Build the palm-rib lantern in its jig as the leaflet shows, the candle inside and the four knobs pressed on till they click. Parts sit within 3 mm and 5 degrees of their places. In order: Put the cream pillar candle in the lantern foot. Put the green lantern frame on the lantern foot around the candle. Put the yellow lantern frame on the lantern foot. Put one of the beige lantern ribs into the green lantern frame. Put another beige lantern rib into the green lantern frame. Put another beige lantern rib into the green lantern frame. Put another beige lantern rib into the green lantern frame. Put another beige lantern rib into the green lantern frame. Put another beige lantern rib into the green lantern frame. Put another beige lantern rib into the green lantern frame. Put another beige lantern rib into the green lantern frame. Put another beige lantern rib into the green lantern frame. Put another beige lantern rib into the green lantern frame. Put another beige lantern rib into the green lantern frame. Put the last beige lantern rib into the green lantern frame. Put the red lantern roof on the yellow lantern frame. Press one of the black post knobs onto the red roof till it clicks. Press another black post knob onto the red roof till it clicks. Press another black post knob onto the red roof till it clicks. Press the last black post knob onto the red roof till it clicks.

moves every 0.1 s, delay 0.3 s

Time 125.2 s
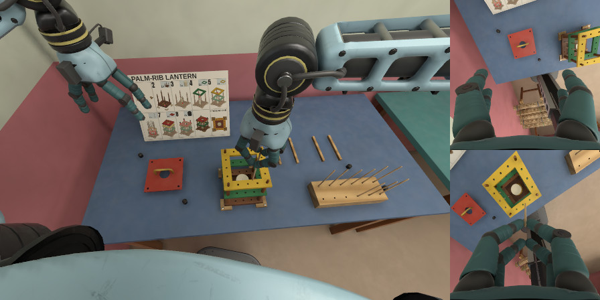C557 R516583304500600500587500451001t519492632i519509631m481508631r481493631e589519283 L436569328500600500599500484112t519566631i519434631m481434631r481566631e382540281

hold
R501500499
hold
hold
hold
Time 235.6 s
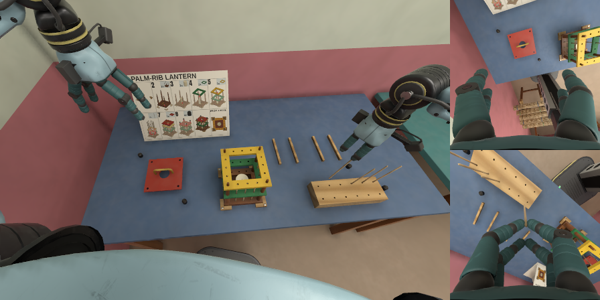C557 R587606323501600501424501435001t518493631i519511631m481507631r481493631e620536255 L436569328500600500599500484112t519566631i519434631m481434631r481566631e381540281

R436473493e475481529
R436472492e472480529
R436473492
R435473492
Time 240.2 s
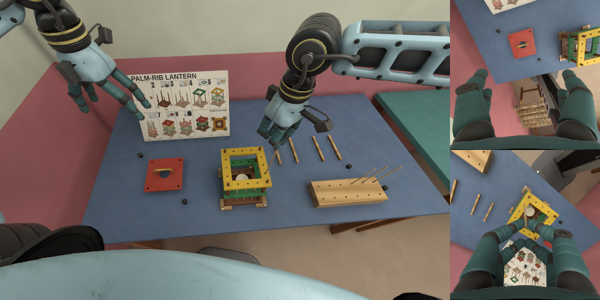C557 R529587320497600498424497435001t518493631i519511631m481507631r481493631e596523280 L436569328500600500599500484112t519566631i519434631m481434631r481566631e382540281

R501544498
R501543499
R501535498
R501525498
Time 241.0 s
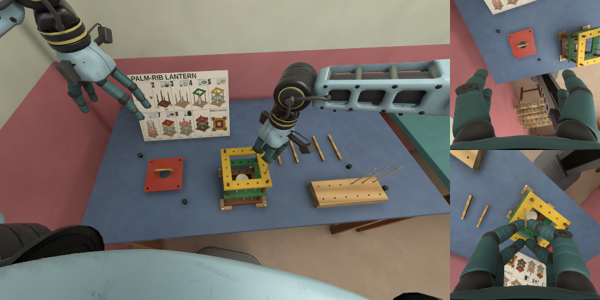C557 R529607320497600498424497435001t518493631i519511631m481507631r481493631e594529284 L436569328500600500599500484112t519566631i519434631m481434631r481566631e382540281

hold
hold
hold
hold
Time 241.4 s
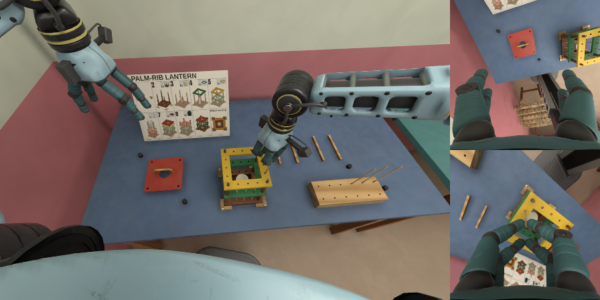C557 R529610320497600498424497435001t518493631i519511631m481507631r481493631e594531285 L436569328500600500599500484112t519566631i519434631m481434631r481566631e382540281

R500510499
R500522499
R500536499
R500543498
R501538498
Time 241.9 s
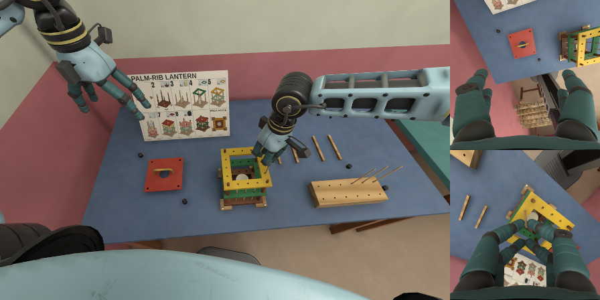C557 R529611320497600499424497435001t518493631i519511631m481507631r481493631e594531285 L436569328500600500599500484112t519566631i519434631m481434631r481566631e382540281

R501529498t500501500
R501516499i500499500
Rt500499500i500501500m500501500r500499500
Rt500497500i500504500m500504500r500496500
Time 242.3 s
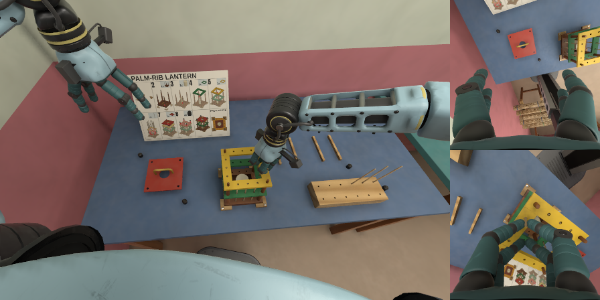C557 R529624320497600498424497435001t518493631i519511631m481507631r481493631e592537287 L436569328500600500599500484112t519566631i519434631m481434631r481566631e382540281

Rt500494500i500505500m500506500r500494500
Rt500495500m500505500r500495500
Rt500496500i500501500
Rt500497500i500499500
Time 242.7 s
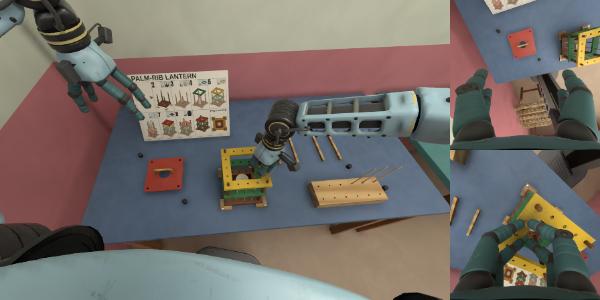C557 R529627320497600498424497435005t519491631i519513631m481509631r481491631e591539288 L436569328500600500599500484112t519566631i519434631m481434631r481566631e382540281

hold
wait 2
R509496499
R519492500
R535489501
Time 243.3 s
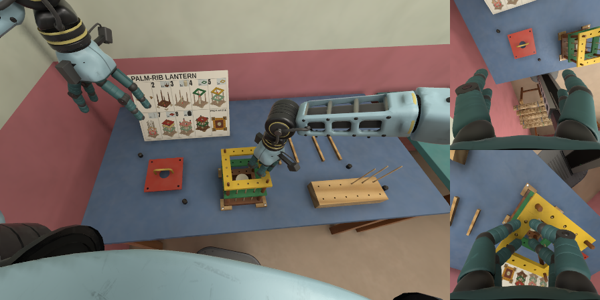C557 R529627320497600499424497435012t519486631i519514631m481513631r481487631e591539288 L436569328500600500599500484112t519566631i519434631m481434631r481566631e382540281

R549489501m500501500e532492476
R562492502r500499500e535493471
R569496502501501499500
R572499503
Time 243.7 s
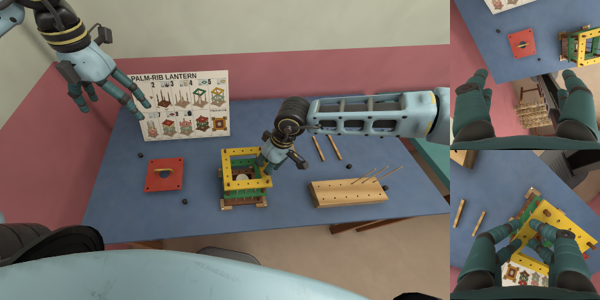C557 R535625321497600499424497435012t519486631i519514631m481513631r481487631e595538285 L436569328500600500599500484112t519566631i519434631m481434631r481566631e382540281

R573500503
R574500503
R574500503500500498500
R573500503
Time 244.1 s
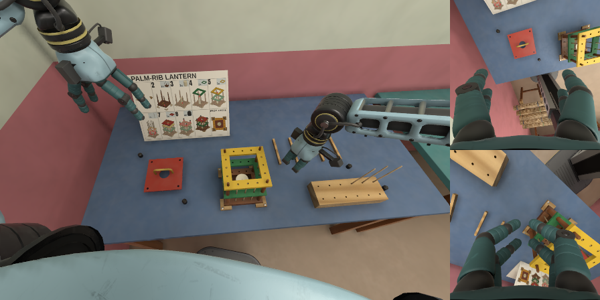C557 R557623322497600500424497435012t519486631i519514631m481514631r481486631e607537275 L436569328500600500599500484112t519566631i519434631m481434631r481566631e382540281

R573500503e517510472
R574500503e514510475
R574500503500500498500
R574500503
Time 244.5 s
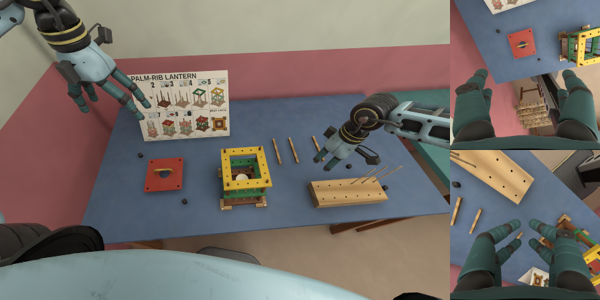C557 R581623324498600500424498435012t519486631i519514631m481514631r481486631e616539263 L436569328500600500599500484112t519566631i519434631m481434631r481566631e381540281

R571500502
R561499502
R548499502
R530499501
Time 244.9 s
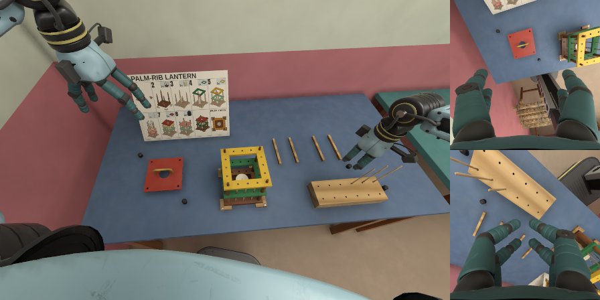C557 R605624326498600500424498435012t519486631i519514631m481514631r481486631e621542256 L436568328500600500599500484112t519566631i519434631m481434631r481566631e381540281

R515499500501500498500
hold
R500499499
hold
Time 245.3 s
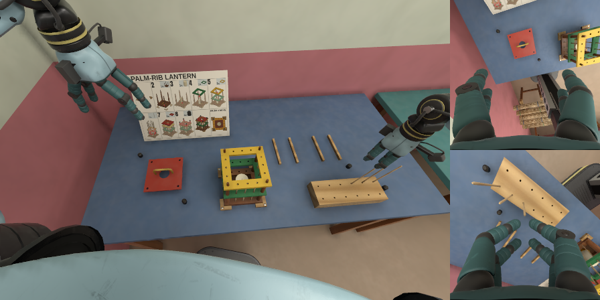C557 R620624326499600500424499435012t519486631i519514631m481514631r481486631e621544254 L436568328500600500599500484112t519566631i519434631m481434631r481566631e381540281

R499500499500500500500
hold
hold
hold
hold
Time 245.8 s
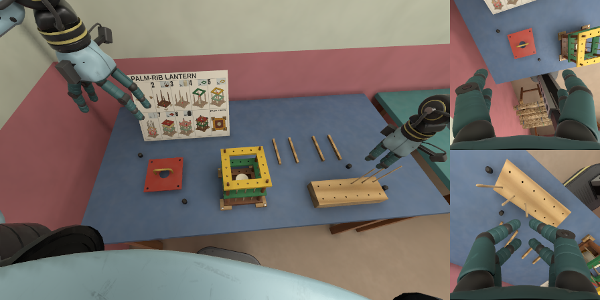C557 R621624327500600500424500435012t519486631i519514631m481514631r481486631e622544254 L436568328500600500599500484112t519566631i519434631m481434631r481566631e381540281

hold
hold
R498499500
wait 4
R499508497
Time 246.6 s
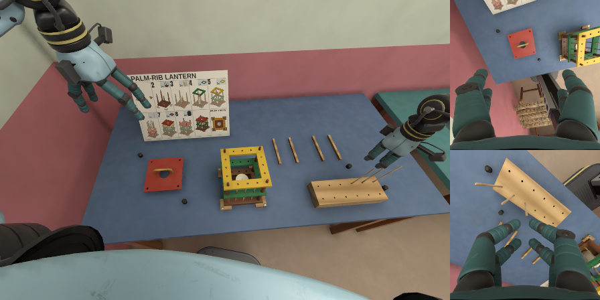C557 R620624327500600500424500435012t519486631i519514631m481514631r481486631e622544254 L436568328500600500599500484112t519566631i519434631m481434631r481566631e381540281

R499516496
R498522496
R499522497
R499517498
R500511499
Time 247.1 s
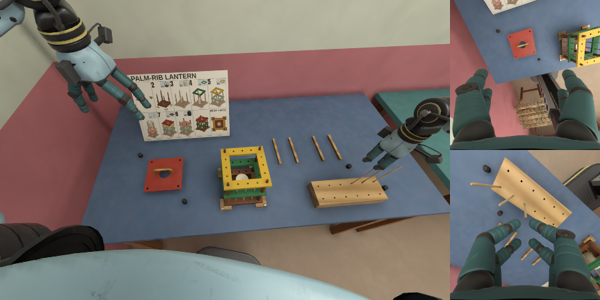C557 R620627326500600500424500435012t519486631i519514631m481514631r481486631e622544254 L436568328500600500599500484112t519566631i519434631m481434631r481566631e381540281

hold
hold
R499500499
Rt500505500i500495500m500496500r500504500
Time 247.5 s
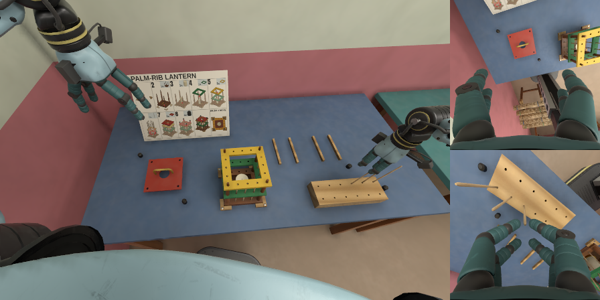C557 R620632326500600500424500435012t519486631i519514631m481514631r481486631e621546255 L436568328500600500599500484112t519566631i519434631m481434631r481566631e381540281

hold
Rt500505500i500495500r500504500
Rt500505500i500495500m500496500r500504500
Rt500505500i500495500m500496500r500504500
Rt500500499i500499500r500504501
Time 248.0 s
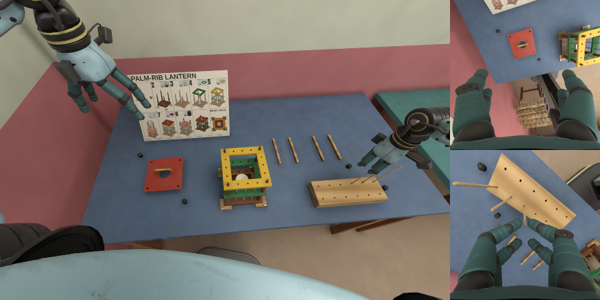C557 R620633326500600500424500435006t519489631i519511631m481512631r481488631e621546256 L436568328500600500599500484112t519566631i519434631m481434631r481566631e381540281

Rt500499499m500496500r500504500
Rt500503499i500495498m500499499r500501499
hold
R500499500
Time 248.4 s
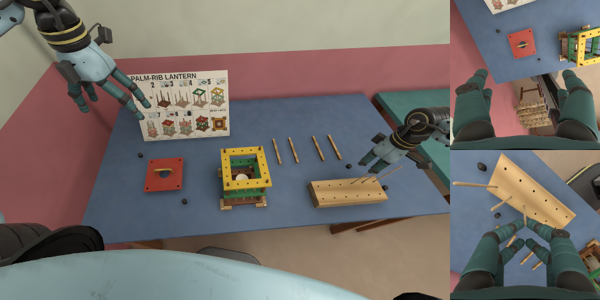C557 R620633326500600500424500435001t519492632i519509632m481508631r481492631e621546256 L436568328500600500599500484112t519566631i519434631m481434631r481566631e381540281

R501499500r500501499
Rm500499500
hold
hold
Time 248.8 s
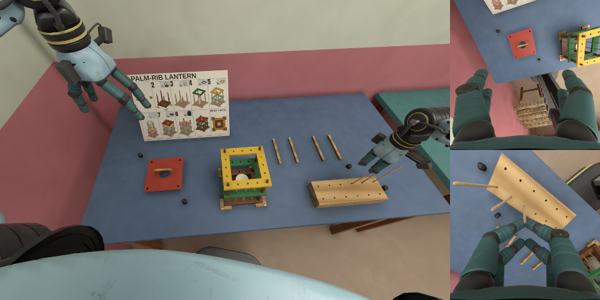C557 R620633326500600500424500435000t518493631i519507631m481507630r481493630e621546256 L436568328500600500599500484112t519566631i519434631m481434631r481566631e381540281

hold
hold
Ri500499500
Rt501500500i500501500m500500499r500501500
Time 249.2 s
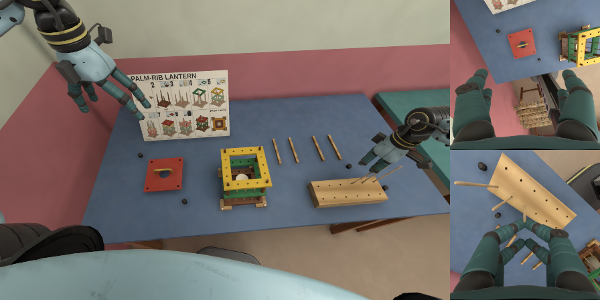C557 R620633326500600500424500435000t518494631i519506631m481507630r481493630e621546256 L436568328500600500599500484112t519566631i519434631m481434631r481566631e381540281

Rt500498500i500502500m500502500r500498500
Rt500495500i500505500m500505500r500495500
Rt500492500i500508500m500506500r500494500
Rt500493500m500505501
Rt500496500
Ri500502500r500498501
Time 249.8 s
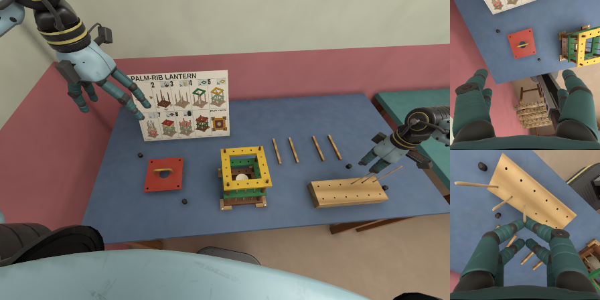C557 R620633326500600500424500435000t519492631i519507631m481509630r481491630e621546256 L436568328500600500599500484112t519566631i519434631m481434631r481566631e381540281

R499495499
R499489499
R499480500
R498473501
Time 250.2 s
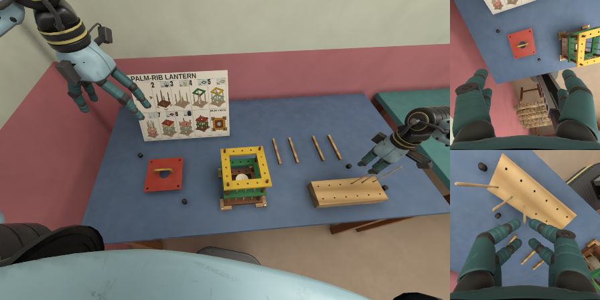C557 R620633326500600500424500435012t519486631i519514631m481514631r481486631e621546256 L436568328500600500599500484112t519566631i519434631m481434631r481566631e381540281

R498474501
hold
R499492500
hold
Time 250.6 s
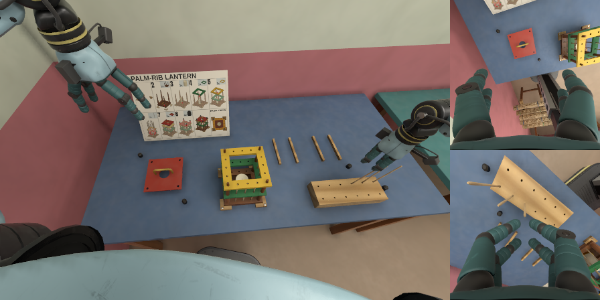C557 R620626327500600501424500435012t519486631i519514631m481514631r481486631e621545254 L436568328500600500599500484112t519566631i519434631m481434631r481566631e381540281

hold
hold
hold
hold
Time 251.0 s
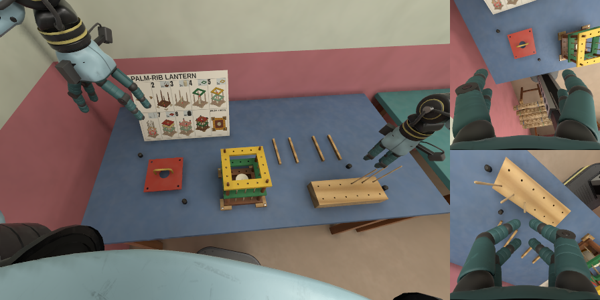C557 R620623327500600500424500435012t519486631i519514631m481514631r481486631e622544254 L436568328500600500599500484112t519566631i519434631m481434631r481566631e381540281

hold
R502508495
R505517492e500503500
R505523492e499503503
R503522495e498504507
R501517498
R500511499
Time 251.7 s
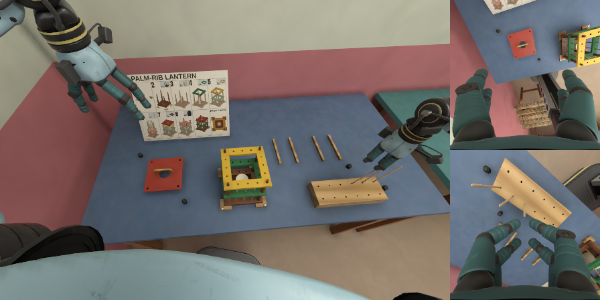C557 R621627326500600500424500435012t519486631i519514631m481514631r481486631e622545254 L436568328500600500599500484112t519566631i519434631m481434631r481566631e381540281

hold
hold
hold
Rt500505500i500495500m500495500r500506500
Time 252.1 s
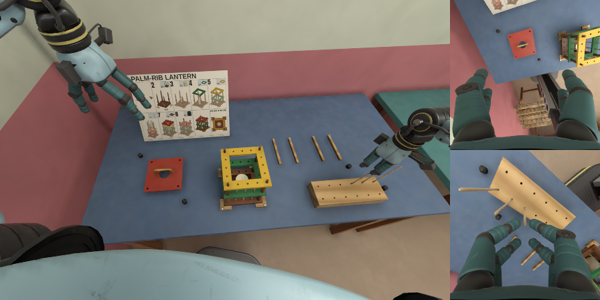C557 R621633325500600500424500435012t519486631i519514631m481514631r481486631e621546255 L436569328500600500599500484112t519566631i519434631m481434631r481566631e381540281

hold
Rt500505500i500495500m500495500
Rt500505500i500495500m500494500r500506500
Rt500505500i500495500m500495500r500505500
R499500500t500501499i500497499m500498499r500503499
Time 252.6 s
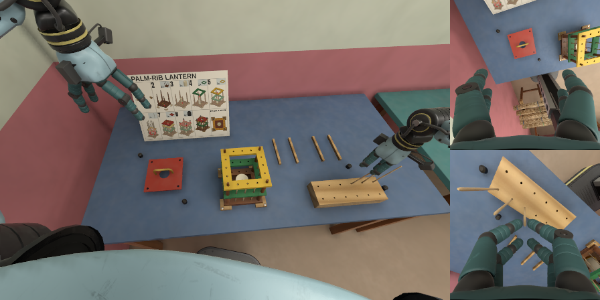C557 R621633325500600500424500435005t519490631i519511631m481510631r481490631e621546255 L436569328500600500599500484112t519566631i519434631m481434631r481566631e381540281

R498500501
R498500502
hold
hold
